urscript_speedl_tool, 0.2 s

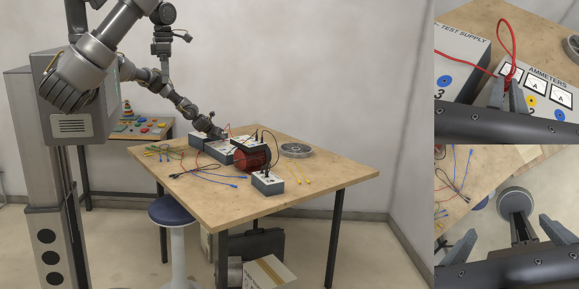R -181 185 1225, 0 100 0, 10 0 -99, 110. L 28 618 1865, 55 57 62, 75 0 -67, 10. Base. Camera 709, 0 34 94, 100 0 0

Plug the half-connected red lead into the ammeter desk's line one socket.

speedl(in_tool([0.000, 0.000, 0.000, 0.00, 0.00, 0.00]), a=5) # right
rq_move(0) # right
speedl(in_tool([-0.052, 0.000, 0.033, 0.00, 0.00, 0.00]), a=5) # left
rq_move(255) # left
set_base([0.000, 0.000, 0.00])
